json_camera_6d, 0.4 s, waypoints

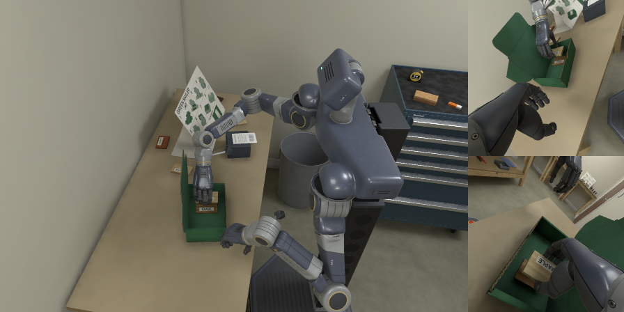R -106 163 1531, -2 74 68, 4 68 -74, 50, tips 16 13 124, 21 79 125, 4 79 125, -12 78 121, -27 76 109. L 18 306 1279, -2 74 67, 72 48 -51, 42, tips 15 -18 125, 21 -75 125, 4 -75 125, -12 -75 121, -28 -77 109. Base. Camera 1241, 2 -74 -68
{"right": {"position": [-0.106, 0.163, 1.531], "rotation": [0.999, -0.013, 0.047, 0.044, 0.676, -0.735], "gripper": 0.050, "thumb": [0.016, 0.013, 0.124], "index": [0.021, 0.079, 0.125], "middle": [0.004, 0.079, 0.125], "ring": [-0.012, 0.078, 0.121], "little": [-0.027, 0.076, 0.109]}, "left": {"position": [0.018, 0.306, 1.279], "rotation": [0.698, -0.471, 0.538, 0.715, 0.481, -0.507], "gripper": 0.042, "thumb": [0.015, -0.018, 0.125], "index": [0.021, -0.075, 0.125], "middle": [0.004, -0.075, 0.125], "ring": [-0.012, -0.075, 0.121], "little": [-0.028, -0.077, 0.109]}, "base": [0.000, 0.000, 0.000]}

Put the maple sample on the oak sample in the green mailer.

{"right": {"position": [-0.107, 0.202, 1.568], "rotation": [0.999, -0.012, 0.050, 0.045, 0.676, -0.735], "gripper": 0.036, "thumb": [0.016, 0.028, 0.123], "index": [0.021, 0.071, 0.125], "middle": [0.004, 0.076, 0.125], "ring": [-0.012, 0.078, 0.121], "little": [-0.028, 0.076, 0.109]}, "left": {"position": [0.018, 0.306, 1.279], "rotation": [0.698, -0.471, 0.538, 0.715, 0.481, -0.507], "gripper": 0.042, "thumb": [0.015, -0.018, 0.125], "index": [0.021, -0.075, 0.125], "middle": [0.004, -0.075, 0.126], "ring": [-0.012, -0.075, 0.121], "little": [-0.028, -0.077, 0.109]}, "base": [0.000, 0.000, 0.000]}
